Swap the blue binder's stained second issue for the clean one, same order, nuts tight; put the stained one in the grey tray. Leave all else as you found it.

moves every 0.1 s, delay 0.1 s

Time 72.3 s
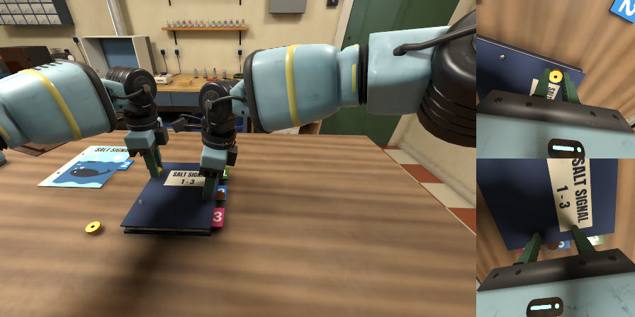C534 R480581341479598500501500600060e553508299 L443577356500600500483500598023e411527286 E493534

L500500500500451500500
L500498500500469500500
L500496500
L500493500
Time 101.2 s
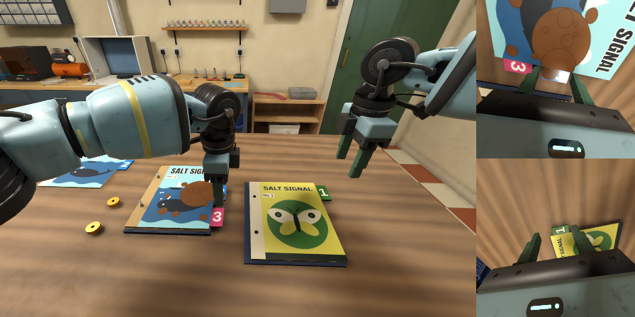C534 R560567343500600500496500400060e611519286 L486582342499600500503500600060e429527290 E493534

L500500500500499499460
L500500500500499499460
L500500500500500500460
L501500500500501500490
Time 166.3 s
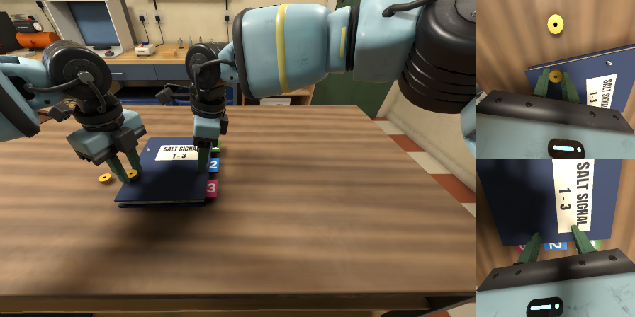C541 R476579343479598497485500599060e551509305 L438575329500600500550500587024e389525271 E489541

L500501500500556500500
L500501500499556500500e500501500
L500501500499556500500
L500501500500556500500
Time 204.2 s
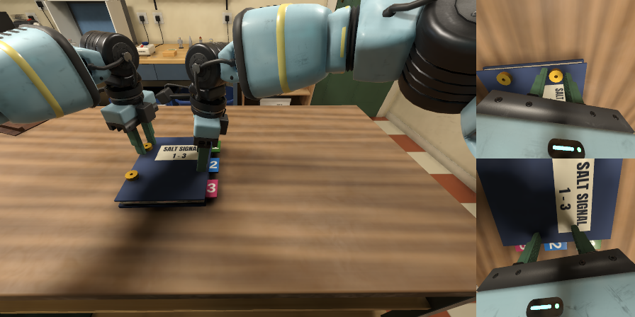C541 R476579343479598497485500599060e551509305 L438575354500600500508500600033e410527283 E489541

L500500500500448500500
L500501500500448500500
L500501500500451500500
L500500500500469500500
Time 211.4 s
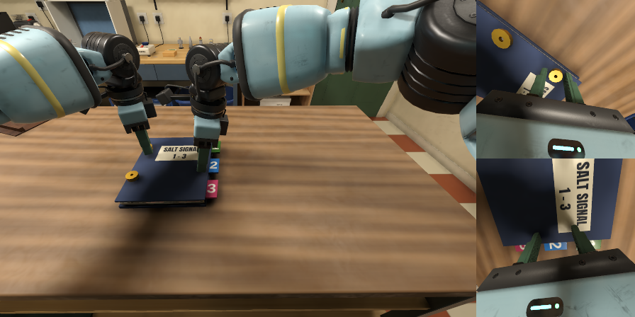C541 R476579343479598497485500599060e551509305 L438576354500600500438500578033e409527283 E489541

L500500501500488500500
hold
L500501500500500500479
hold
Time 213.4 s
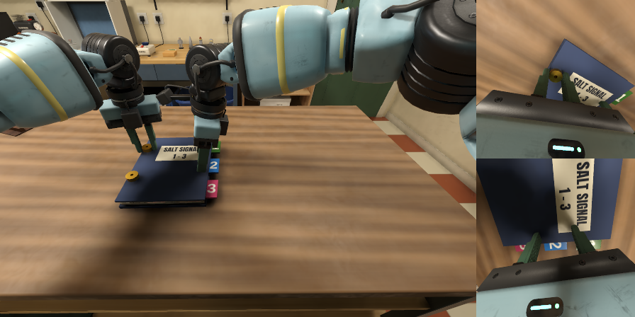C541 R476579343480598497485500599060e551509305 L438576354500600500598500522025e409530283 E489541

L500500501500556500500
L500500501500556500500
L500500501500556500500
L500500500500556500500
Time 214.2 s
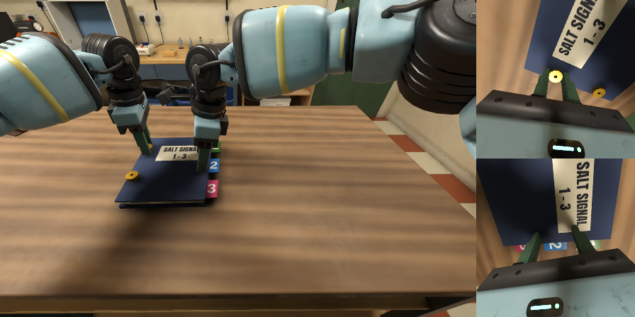C541 R476579343480598496485500599060e551509305 L438576354500600500512500401025e409532283 E489541

L501500500499556500500
L501500500499556500500
L500500500499556500500
L500500500499557500500
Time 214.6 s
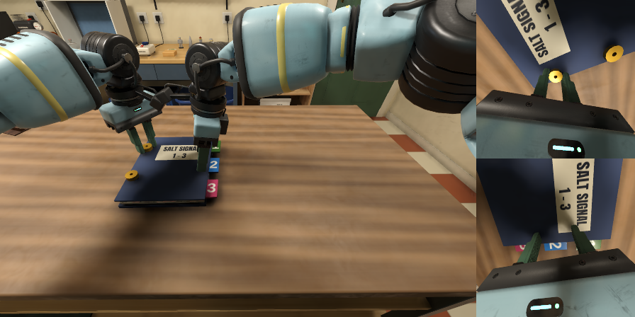C541 R476579343480598496485501599060e551509305 L438576354500600500434500425024e409531283 E489541

L500500500499556500500
L500500500499556500500
L500500500499552500500
L500500500500533500500
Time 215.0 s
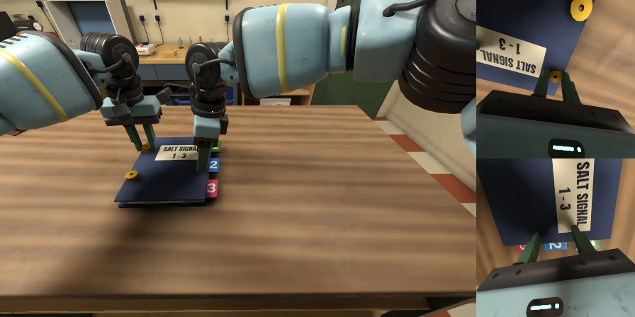C541 R476579343480598496485500599060e551509305 L438576354500600500400500499024e409532283 E489541

L500500500500512501500
hold
hold
L500500500500478500510
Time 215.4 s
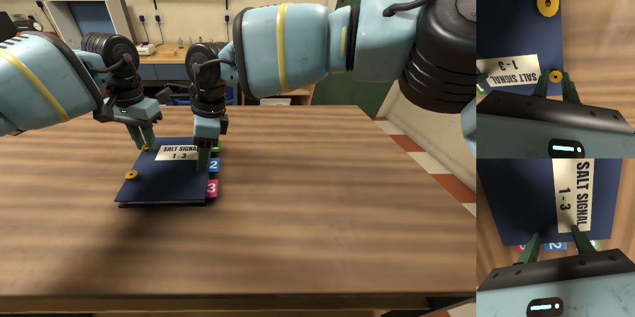C541 R476579343480598496485500599060e551509305 L438576354500600500404500528024e409532283 E489541

L500500500500456500508
L500500500500448500500
L500500500500448500500
L500500500500448500500
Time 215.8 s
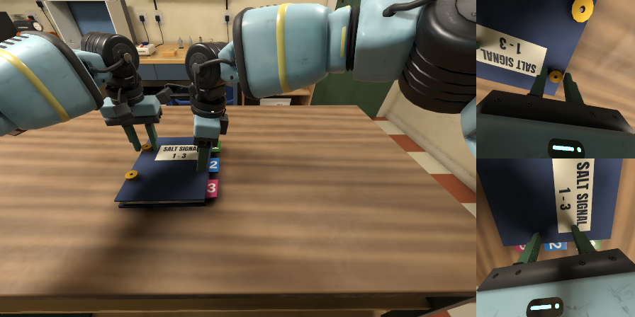C541 R476579343480598497485500599060e551509305 L438576354500600500403500477032e409532283 E489541

L500500501500448500500
L500501501500448500500e500495498
L500501500501448500500
L500500500501448500500
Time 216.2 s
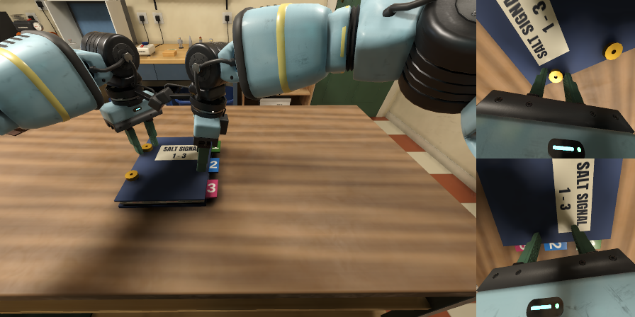C541 R476579343480598496485500599060e551509305 L438576354500600500446500416032e409531283 E489541

L500500500500448500500
L499500501500447500500
L500500501500448500500
L500500500500448500500
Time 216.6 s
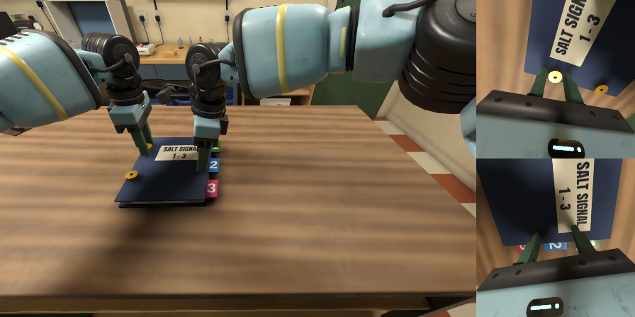C541 R476579343479598496485500599060e551509305 L438576354500600500531500405032e409530283 E489541

L500500500500448500500
L500501500501448500500
L500501501501447500500
L499500501500447500500
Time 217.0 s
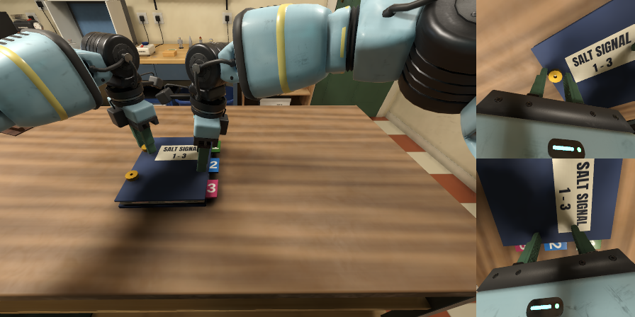C541 R476579343479598496485500599060e551509305 L438576354500600500584500446032e409530283 E489541

L500500500500447500500
L500500500500448500500
L500500500500448500500
L500500500500448500500
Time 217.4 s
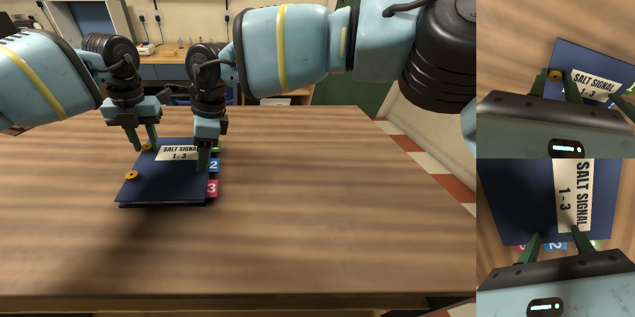C541 R476579343479598497485500599060e551509305 L438576354500600500598500521032e409530283 E489541

L500500500500448500500
L500500500500447500500e500495499
L500501501500447500500
L500501501501448500500
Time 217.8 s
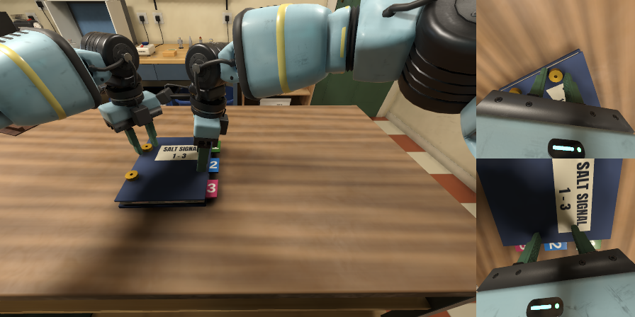C541 R476579343480598496485500599060e551509305 L438576354500600500546500589032e409528283 E489541

L500500500501448500500
L500500500500448500500
L500500500500448500500
L500500500500448500500
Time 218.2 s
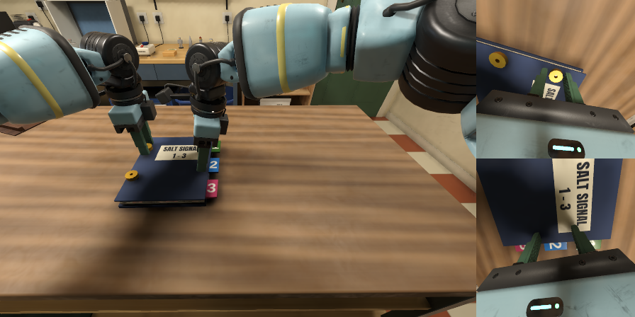C541 R476579343480598497485500599060e551509305 L438576354500600500479500598032e409527283 E489541

L500500500500451500500
L500501501500469500500
hold
hold
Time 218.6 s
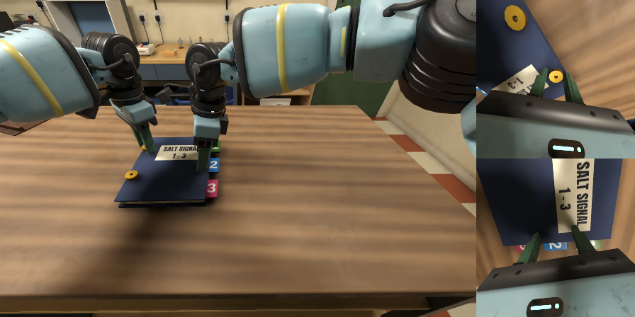C541 R476579343480598497485500599060e551509305 L438576354500600500424500565032e409527283 E489541

L500500500500500500479
hold
hold
hold
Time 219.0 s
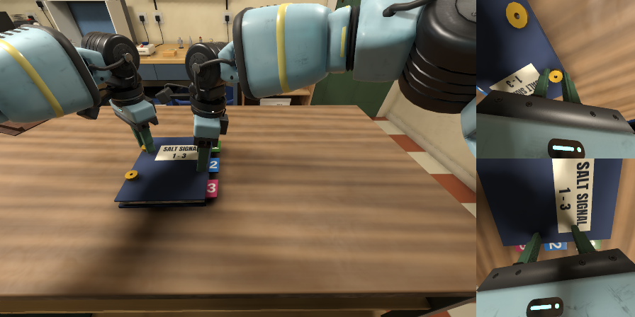C541 R476579343480598496485500599060e551509305 L438576354500600500423500564024e409527283 E489541

L500500500500504500500
L500500500499523500500
L500500500499544500500
L500500500500554500500
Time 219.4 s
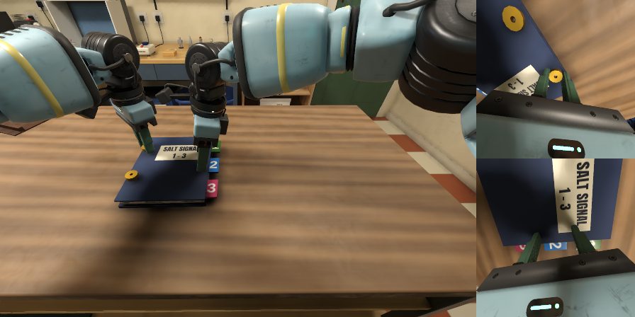C541 R476579343480598496485500599060e551509305 L438576354500600500434500575024e409527283 E489541

L500500500500556500500
L500500500499556500500
L500500500499556500500
L500500500499557500500
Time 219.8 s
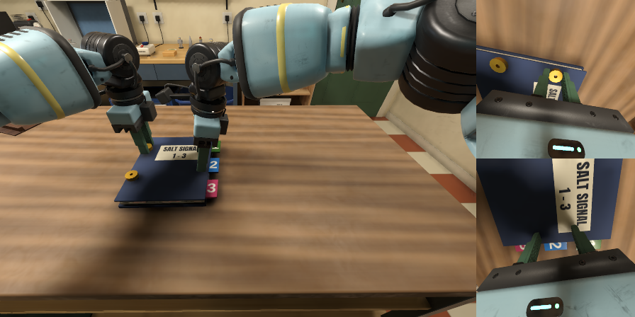C541 R476579343480598496485500599060e551509305 L438576354500600500509500600024e409528283 E489541

L500501500499556500500
L500501501500556500500
L500501501500556500500
L500501501500556500500e500498500
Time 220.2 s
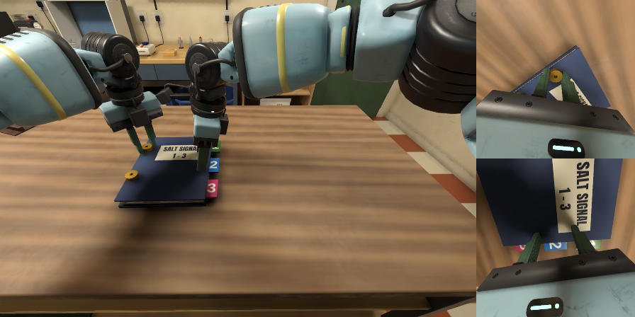C541 R476579343480598497485500599060e551509305 L438576354500600500580500559024e409530283 E489541

L500501501499556500500
L500500501499556500500
L500500501500556500500
L501500501500556500500
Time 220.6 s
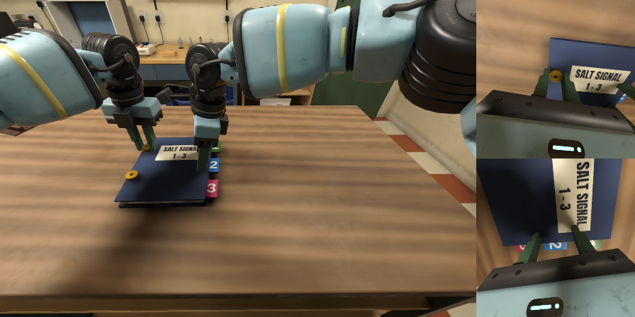C541 R476579343480598497485500599060e551509305 L438576354500600500596500471025e409530283 E489541

L500501500500557500500
L500501500500557500500
L500501500499557500500
L500501500499557500500
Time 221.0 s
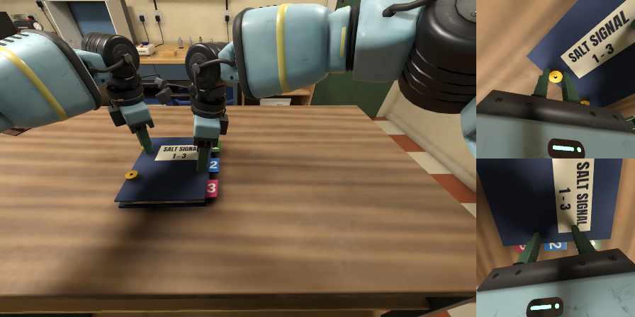C541 R476579343480598497485500599060e551509305 L438576354500600500552500415025e409530283 E489541

L501500500499557500500
L500500500500557500500
L500500500500557500500
L500501500499557500500
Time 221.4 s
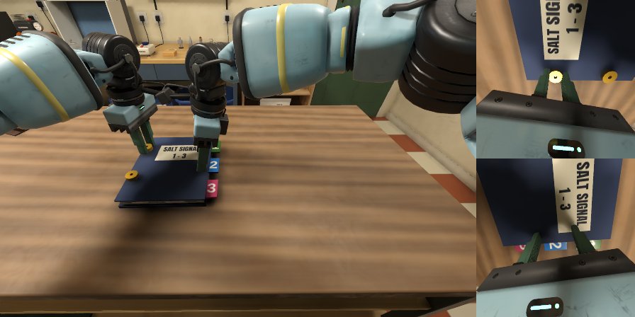C541 R476579343480598496485500599060e551509305 L438576354500600500471500404023e409531283 E489541

L500501500499557500500
L500501500499556500500
L500501501499557500500
L500501501499557500500
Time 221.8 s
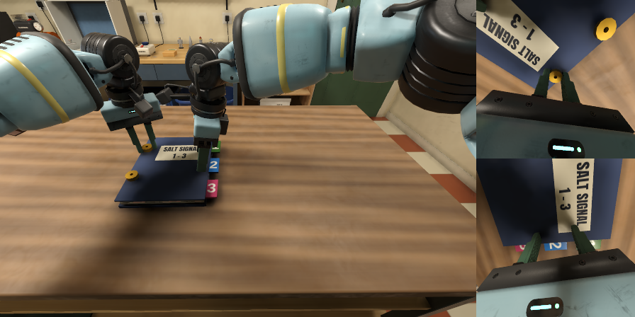C541 R476579343480598497485500599060e551509305 L438576354500600500406500467024e409532283 E489541

L500500500500553500500
L500500500500534500500
L500500500500513500500
hold
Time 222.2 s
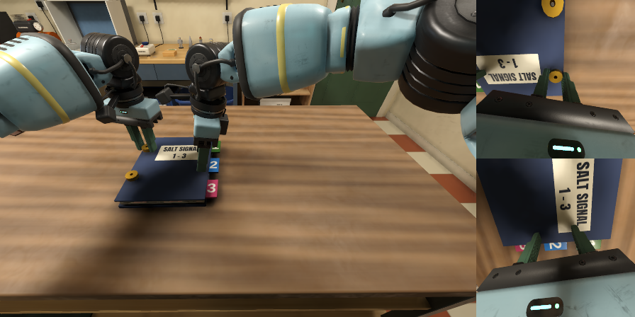C541 R476579343480598496485500599060e551509305 L438576354500600500404500527024e409532283 E489541

hold
L501500501500476500510
L500500501500453500509e502496501
L500500500500444500500
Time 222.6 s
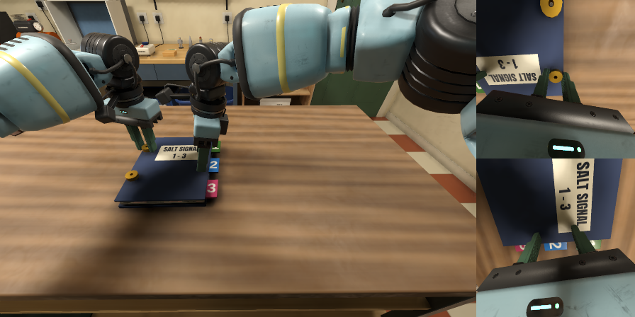C541 R476579343480598497485500599060e551509305 L438576354500600500400500505034e409532283 E489541

L500500500500444500500
L499501500500444500500
L499501500500448500500
L500500500500467500500
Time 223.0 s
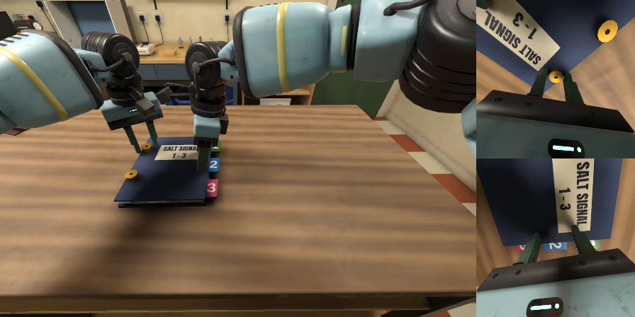C541 R476579342480598496485500599060e551508305 L438576354500600500429500430033e409531283 E489541

L500500500500488500500
hold
L500501501500500500479
hold
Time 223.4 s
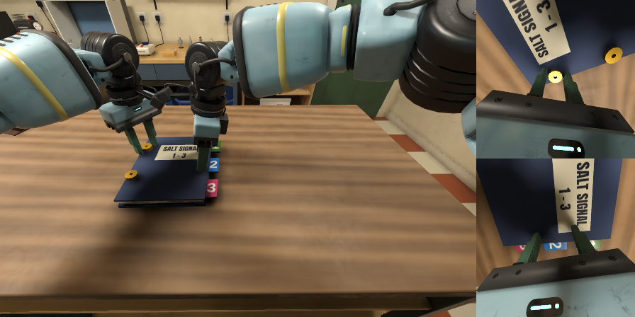C541 R476579342480598497485500599060e551508305 L438576353500600500444500417033e409531283 E489541

hold
L500500500
L500500500500504500500
L500500500500524500500
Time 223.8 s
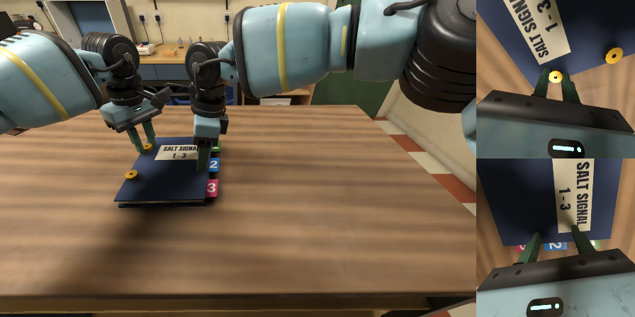C541 R476579342480598496485500599060e551508305 L438576354500600500444500417024e409531283 E489541

L500500500500545500500
L500500500500555500500
L500500500500556500500
L500501501500556500500
